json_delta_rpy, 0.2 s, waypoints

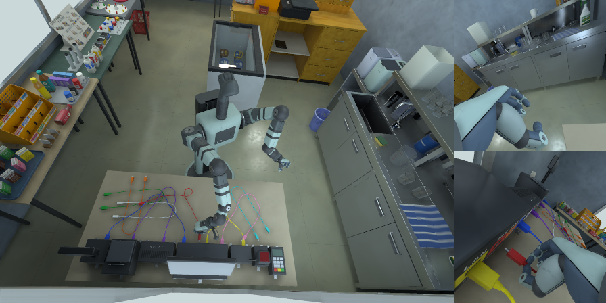R 551 -372 39, 17 -13 -98, -57 -82 1, 0, tips 14 31 91, 16 45 92, 6 38 54, -8 36 47. L 458 308 133, 42 -1 -91, 0 -100 1, 22, tips 14 -15 91, 13 -63 92, 6 -36 63, -8 -34 55. Base. Camera 795 -494 1336, -43 35 -83, 48 87 12

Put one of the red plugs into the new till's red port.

{"right": {"position": {"x": 4.0, "y": -1.5, "z": 0.3}, "rotation": {"roll": 0.1, "pitch": 0.1, "yaw": 0.2}, "thumb": {"thumb_x": 1.6, "thumb_y": 6.0, "thumb_z": -2.9}, "index": {"index_x": 0.6, "index_y": -4.1, "index_z": -2.2}, "middle": {"middle_x": 0.0, "middle_y": 0.0, "middle_z": 0.1}, "ring": {"ring_x": 0.0, "ring_y": 0.0, "ring_z": -0.1}}, "left": {"position": {"x": -0.4, "y": 0.0, "z": 0.2}, "thumb": {"thumb_x": -0.1, "thumb_y": 0.2, "thumb_z": 0.0}, "index": {"index_x": -0.1, "index_y": -0.1, "index_z": 0.0}, "middle": {"middle_x": 0.0, "middle_y": 0.0, "middle_z": 0.1}, "ring": {"ring_x": 0.0, "ring_y": 0.4, "ring_z": -0.7}}}
